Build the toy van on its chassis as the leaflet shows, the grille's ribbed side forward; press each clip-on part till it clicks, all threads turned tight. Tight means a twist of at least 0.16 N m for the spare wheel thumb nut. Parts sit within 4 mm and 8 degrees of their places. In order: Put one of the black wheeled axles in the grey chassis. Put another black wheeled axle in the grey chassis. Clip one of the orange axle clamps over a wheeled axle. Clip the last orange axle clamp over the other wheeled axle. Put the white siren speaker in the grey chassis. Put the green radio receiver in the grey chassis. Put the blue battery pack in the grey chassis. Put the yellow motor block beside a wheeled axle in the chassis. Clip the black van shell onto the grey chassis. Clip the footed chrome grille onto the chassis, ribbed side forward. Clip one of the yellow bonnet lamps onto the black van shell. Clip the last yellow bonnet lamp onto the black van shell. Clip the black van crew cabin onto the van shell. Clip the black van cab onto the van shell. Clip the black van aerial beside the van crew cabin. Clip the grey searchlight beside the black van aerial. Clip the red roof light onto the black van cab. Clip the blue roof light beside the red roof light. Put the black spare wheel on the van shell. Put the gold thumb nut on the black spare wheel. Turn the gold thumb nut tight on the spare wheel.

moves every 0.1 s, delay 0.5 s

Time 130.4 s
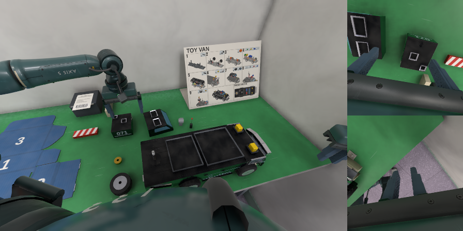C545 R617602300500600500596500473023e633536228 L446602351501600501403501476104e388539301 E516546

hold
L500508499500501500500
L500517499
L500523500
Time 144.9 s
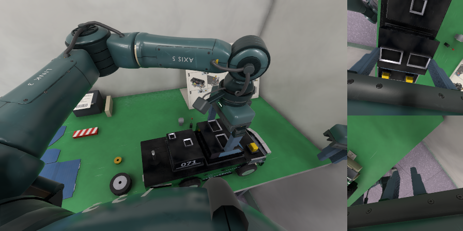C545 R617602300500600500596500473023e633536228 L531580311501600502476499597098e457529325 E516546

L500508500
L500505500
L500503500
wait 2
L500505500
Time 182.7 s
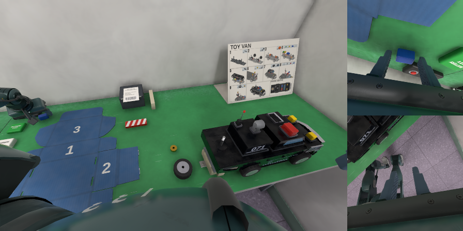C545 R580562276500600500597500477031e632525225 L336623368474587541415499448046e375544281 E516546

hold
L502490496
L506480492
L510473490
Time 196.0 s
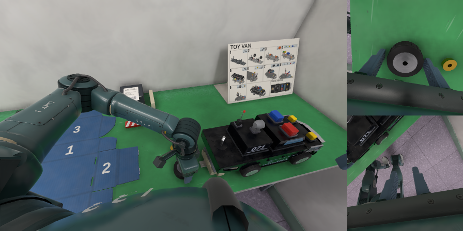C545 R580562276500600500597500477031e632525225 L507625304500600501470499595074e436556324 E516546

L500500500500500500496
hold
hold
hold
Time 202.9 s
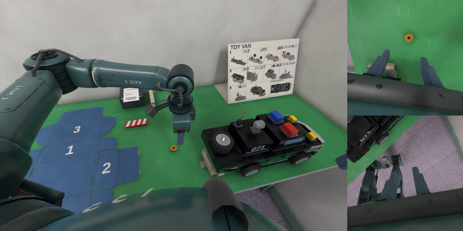C546 R580562276500600500597500477031e632525225 L501604324501600501491499600058e425545323 E516546

L500501500500500500497
hold
hold
L500509500
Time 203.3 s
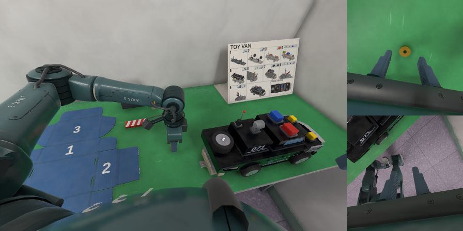C545 R580562276500600500597500477031e632525225 L498617325500600501491499600050e424550322 E516546

L500517500500499500500
L500519500
L501514500
L500508499
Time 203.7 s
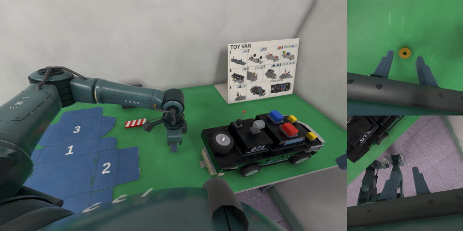C545 R580562276500600500597500477031e632525225 L498618325500600501491499600047e424550322 E516546

L500502500
hold
L500500500500500500497
L500500500
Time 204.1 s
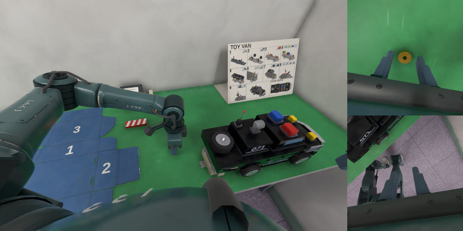C545 R580562276500600500597500477031e632525225 L498625325500600501491499600047e425554322 E516546

L500500500500500500497
hold
L500500500500500500497
hold
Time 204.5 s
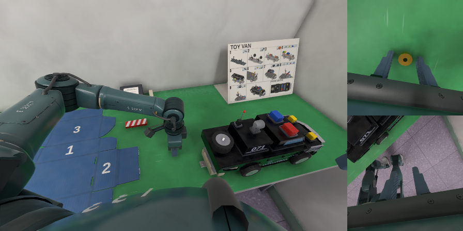C545 R580562276500600500597500477031e632525225 L498625325500600501491499600044e425554322 E516546

L500500500500500500497
hold
L500500500500500500497
hold
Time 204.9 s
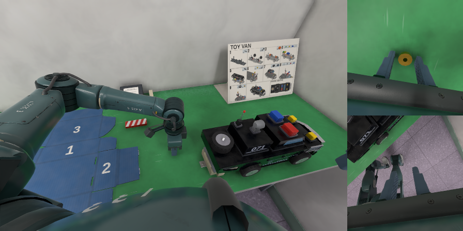C545 R580562276500600500597500477031e632525225 L498625325500600501491499600038e425554322 E516546

L500500500500500500497
hold
L500500500500500500497
hold
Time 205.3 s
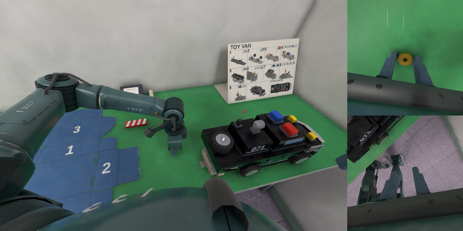C545 R580562276500600500597500477031e632525225 L498625325500600501491499600032e425554322 E516546

L500500500500500500497
hold
hold
L500500500500500500497
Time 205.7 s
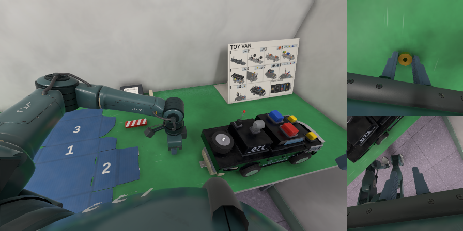C545 R580562276500600500597500477031e632525225 L498625325500600501491499600027e425554322 E516546

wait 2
L500489500
L500476500
L500461501
L501451500
L506445499
L513446496500500500500
L525452491500498500500
L535459487500496500500
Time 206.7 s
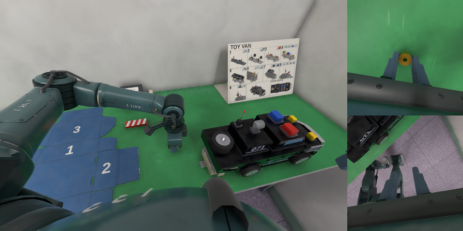C545 R580562276500600500597500477031e632525225 L498619325500600501491499600026e424550322 E516546

L544466485500495500500e545481506
L548472483500495500500e550481503
L549476482500495500500
L546479483500495500500
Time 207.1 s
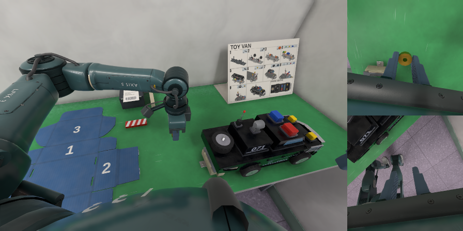C545 R580562276500600500597500477031e632525225 L502596324500600501490499600026e429540324 E516546

L539489486500496500500
L530500490500497500500
L516509495
L506513498
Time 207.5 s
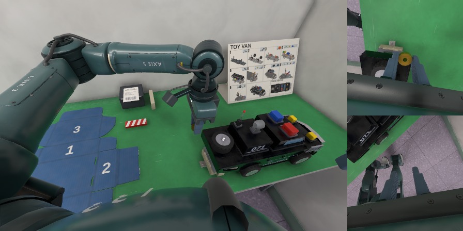C545 R580562276500600499597500477031e632525225 L521582317500600501483499599026e450532326 E516546

L501509500500500499500
hold
L499500500
hold
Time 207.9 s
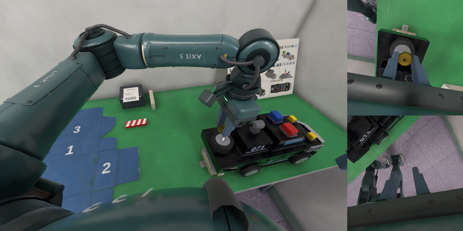C545 R580562276500600500597500477031e632525225 L536579312499600501478499597026e463531324 E516546

L500501500
L500503500
L500505500
L500505500
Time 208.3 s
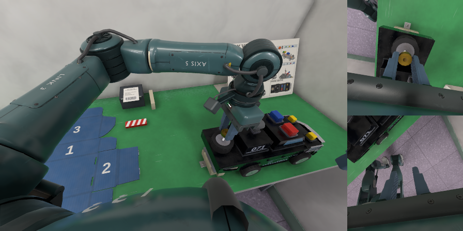C545 R580562276500600500597500477031e632525225 L537582312500600501477499597026e463532324 E516546

L500505500
L500505500
L500505500
L500499500
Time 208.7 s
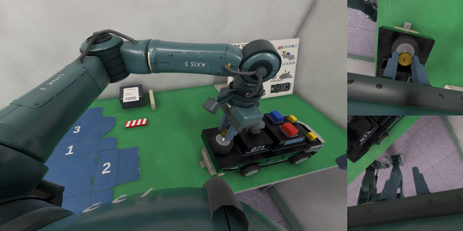C545 R580562276500600500597500477031e632525225 L537583312500600501478499597026e463533324 E516546

hold
hold
hold
L500500500
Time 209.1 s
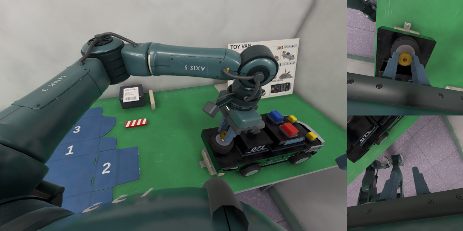C545 R580562276500600500597500477031e632525225 L537585312500600501478499597026e463534324 E516546

hold
hold
L500501500
L500503500
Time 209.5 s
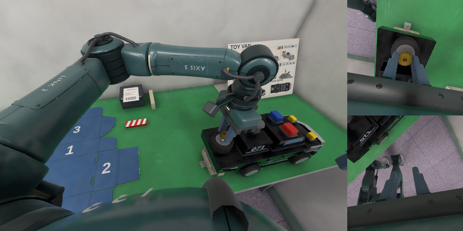C545 R580562276500600500597500477031e632525225 L537584312500600501478499597026e463533324 E516546

L500503500
L500503500
L500502500
L500502500
L500502500
L500503500
L500503500
L500503500
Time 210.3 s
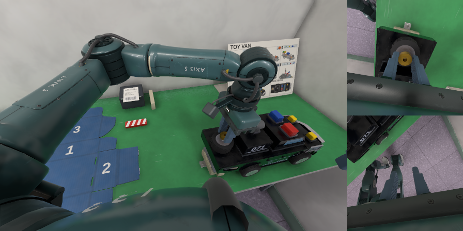C545 R580562276500600500597500477031e632525225 L537586312500600501478499597026e463534324 E516546

hold
L500503500
hold
hold
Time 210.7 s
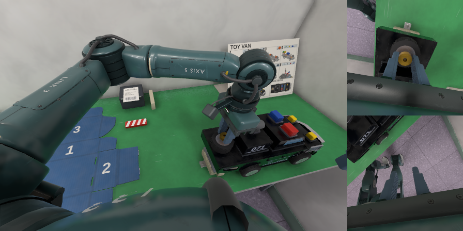C545 R580562276500600500597500477031e632525225 L537587312500600501478499597027e463535324 E516546

hold
L500502499
hold
L499503499
L499502500
hold
L499503500
L499503501
L500503502
L500502501500500500500
L501503501
hold
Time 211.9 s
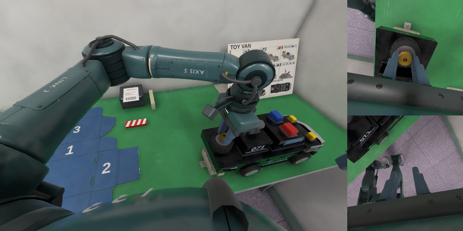C545 R580562276500600500597500477031e632525225 L537587312501600501478499597026e463535324 E516546

L502502501
L502502500
L502503499
hold
L501502498
L500502497
hold
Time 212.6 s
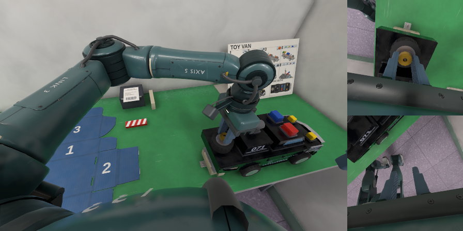C545 R580562276500600500597500477031e632525225 L537587312500600501478499597026e463535324 E516546

L499502498
L498502498
L497503499
hold
L496503500
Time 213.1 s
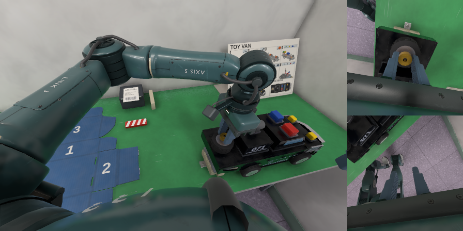C546 R580562276500600499597500477031e632525225 L537587312501600502477499597026e463535324 E516546

L495503501
L496503502
hold
L497503503
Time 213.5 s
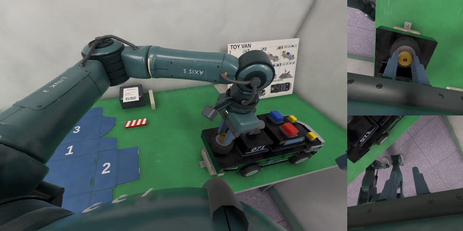C545 R580562276500600500597500477031e632525225 L537587312501600502477499597026e462535324 E516546

L498503503
L499503502
L500503502500499501500
L501503501
hold
L501503500
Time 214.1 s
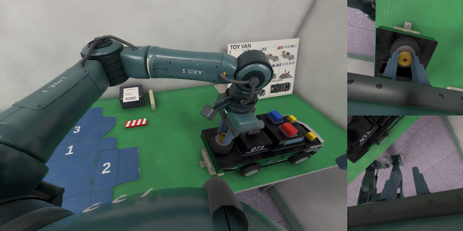C545 R580562276500600500597500477031e632525225 L537587312502600501478499598026e462535325 E516546

L501502500
L501502501
L502502501
L503502501
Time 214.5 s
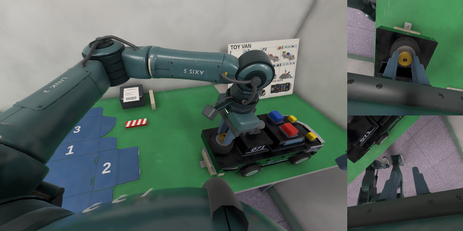C545 R580562276500600500597500477031e632525225 L537587312501600501477499597026e463535324 E516546

L503503501
L504503501
L504502500
L501500500500500500500
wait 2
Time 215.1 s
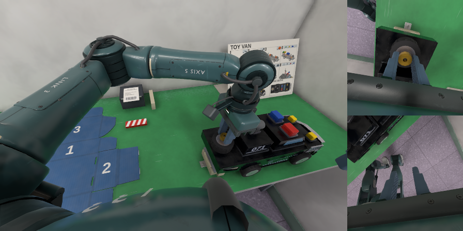C545 R580562276500600500597500477031e632525225 L537587312500600501477499597026e463535324 E516546

hold
hold
L501500500500501500500
L501501500500516500500
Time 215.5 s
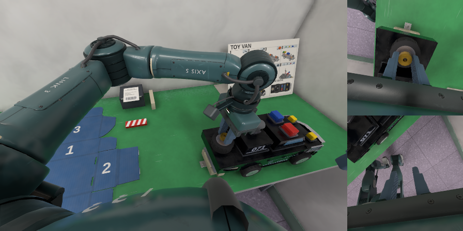C546 R580562276500600500597500477031e632525225 L537587312500600501477499597026e463535324 E516546

L501501500500535499500
L501502500500546499500
L501502500500549500500
L501502500500549500500
L501501500499549500500
L501501500499550500500
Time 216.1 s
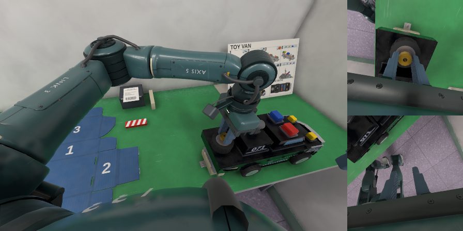C545 R580562276500600500597500477031e632525225 L537587312500600501492499600026e463535324 E516546

L501501500500550500500
L501501500500549499500
L500501500499549500500
L500501500499549500500
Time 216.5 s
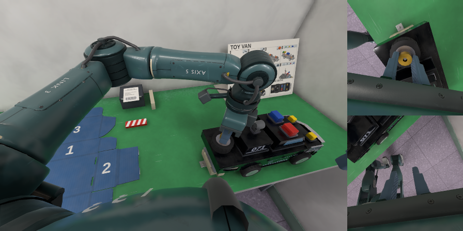C545 R580562276500600500597500477031e632525225 L537587312500600501558499581026e464535324 E516546

L500501500500549500500
L500501500500548500500
L500501500500548500500
L500501500500549500500
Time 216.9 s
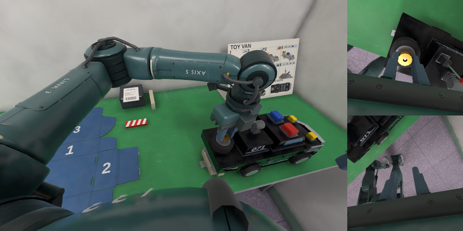C545 R580562276500600500597500477031e632525225 L537587312500600501597500523026e463536324 E516546

L500501500500549500500
L500501500500549500500
L500501500499549500500
L500501500499547500500
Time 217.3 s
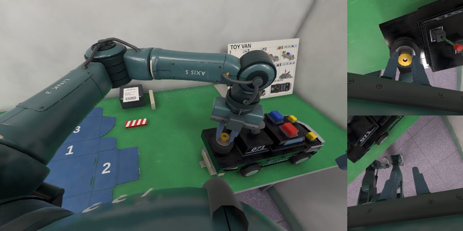C545 R580562276500600500597500477031e632525225 L537587312500600501589501454026e463536324 E516546

L500501500500531500500
hold
L500501500500502500500
hold
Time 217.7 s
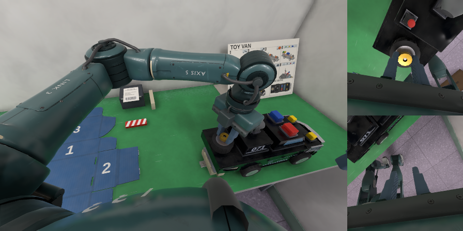C545 R580562276500600500597500477031e632525225 L537587312500600501536501407026e463536324 E516546

L500501500500500500509
hold
hold
hold
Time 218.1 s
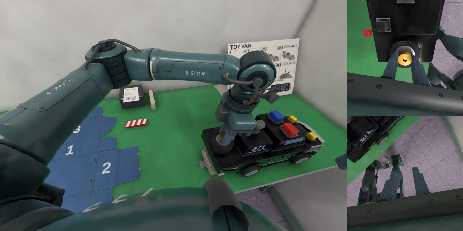C545 R580562276500600500597500477031e632525225 L537587312500600501500501400026e463537324 E516546

L500500500500498500500
L500500500500486500500
L500500500499472500500
L500500500499457500500
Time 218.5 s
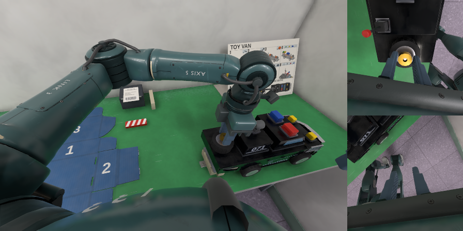C545 R580562276500600500597500477031e632525225 L537587312500600501500501400035e463537324 E516546

L500500500500447500500
L500500500500442500500
L501500500500440500500
L501500501500440501500
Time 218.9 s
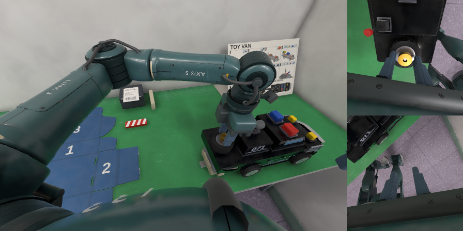C545 R580562276500600500597500477031e632525225 L537587312500600501514501401035e463537324 E516546

L500499500500441501500
L500499500500441500500
L500500500500440500500
L500500500500440501500
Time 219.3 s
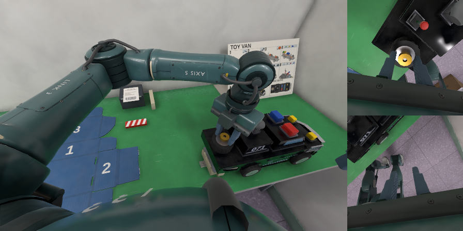C545 R580562276500600500597500477031e632525225 L537587312501600500579500439035e463537324 E516546

L500500500500440501500
L500500500500440500500
L500500500500440500500
L500500500500441501500
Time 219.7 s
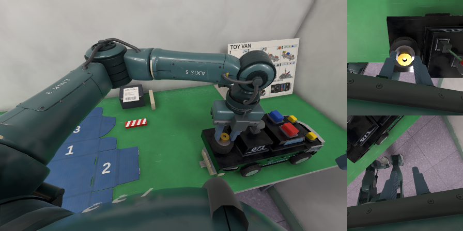C545 R580562276500600500597500477031e632525225 L537587312500600500598499521035e463536324 E516546

L500500500500441501500
L500500500500440501500
L500500500500440500500
L500500500500440500500
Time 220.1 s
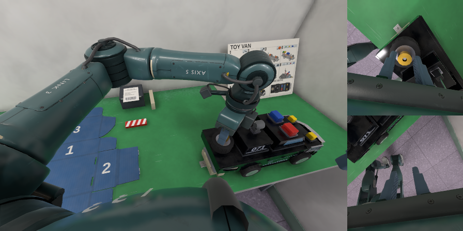C545 R580562276500600500597500477031e632525225 L537587312500600500546500589035e463536324 E516546

L500500500500440501500
L500500500500440501500
L500500500500441501500
L500500500500441501500
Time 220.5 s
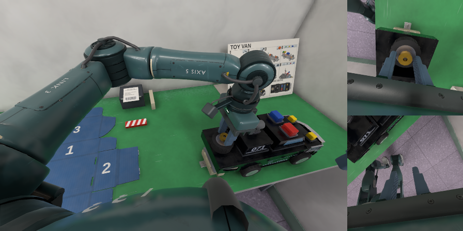C545 R580562276500600500597500477031e632525225 L537587312500600500462500593035e463535324 E516546

L500500500500440501500
L500500500500440501500
L500500500500441501500
L500500500500449500500
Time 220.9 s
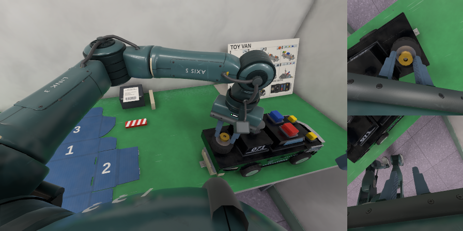C545 R580562276500600500597500477031e632525225 L537587312500600500405500530035e463534324 E516546

L500500500500460500494
L500500500500476500500
hold
L500500500500499501494
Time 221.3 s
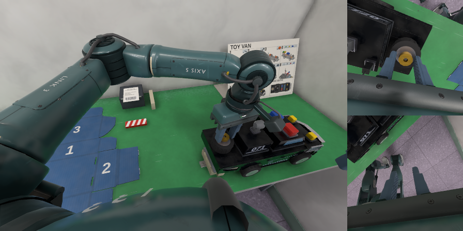C545 R580562276500600500597500477031e632525225 L537587312500600500415500447035e463533324 E516546

hold
L500500501500500500494
hold
hold
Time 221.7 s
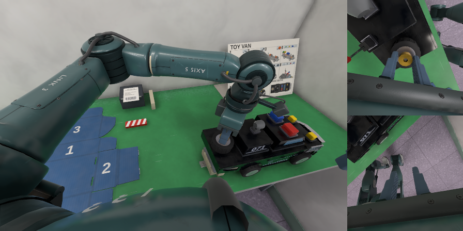C545 R580562276500600500597500477031e632525225 L538587312501600500451500413029e463533324 E516546

L500500500500502500500
L500500500500513500500
L500500500500528500500
L500500500500543499500
L500501501500553499500
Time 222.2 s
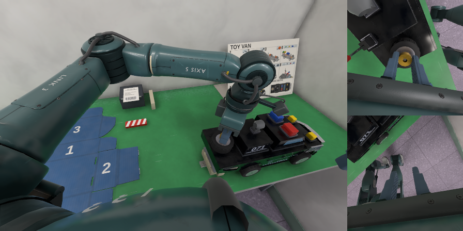C545 R580562276500600500597500477031e632525225 L537587312500600500451500413026e463533324 E516546

L500501501500558499500
L501501501500560499500
L501501501500560499500
L501501501500560498500
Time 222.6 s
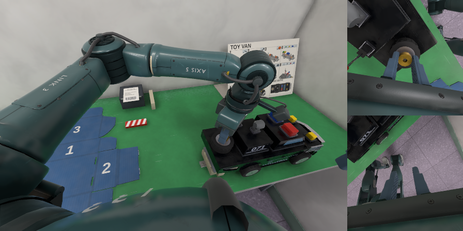C545 R580562276500600500597500477031e632525225 L537587312500600500422500437026e463533324 E516546

L501501501500560498500
L502501501500560498500
L502501501500559499500
L502501500500559499500
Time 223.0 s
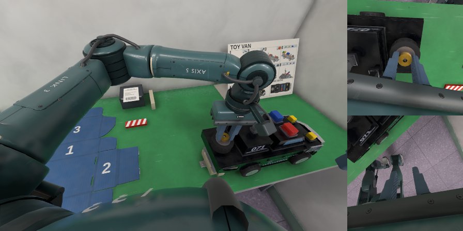C545 R580562276500600500597500477031e632525225 L537587312499600500402499518026e464534324 E516546

L502501500499560498500
L502501500499560498500
L502501500499560498500
L502501500499560499500
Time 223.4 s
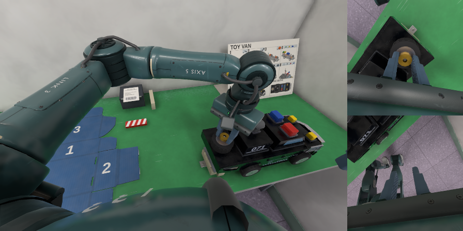C545 R580562276500600500597500477031e632525225 L537587312499600500450499587026e464535324 E516546

L502501499499560499500
L502501499499560499500
L502501499499560499500
L502501499499560499500
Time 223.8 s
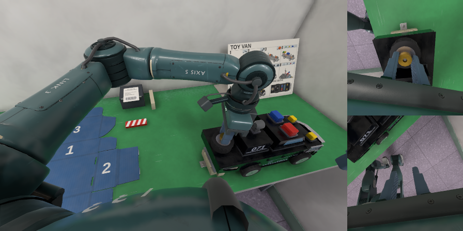C545 R580562276500600500597500477031e632525225 L537587312500600500534500594026e463536324 E516546

L502501499499560499500
L501501499499560499500
L501501499500560499500
L501501499500560499500
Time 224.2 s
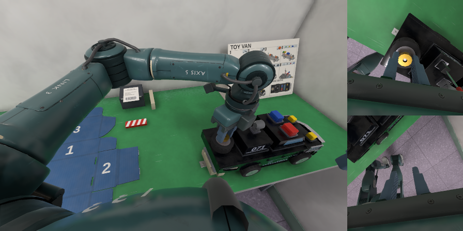C545 R580562276500600500597500477031e632525225 L537587312500600500594500534026e463536324 E516546

L501501499499560499500
L501501499499559499500
L500501499499551499500
L500501499499540499500
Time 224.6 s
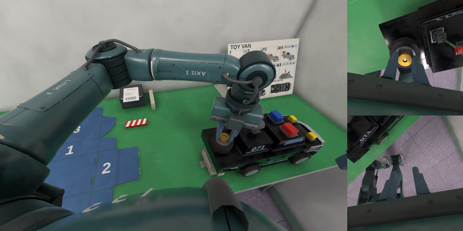C545 R580562276500600500597500477031e632525225 L537587312499600500587501450026e464537324 E516546

L500500500499524499500
hold
hold
hold
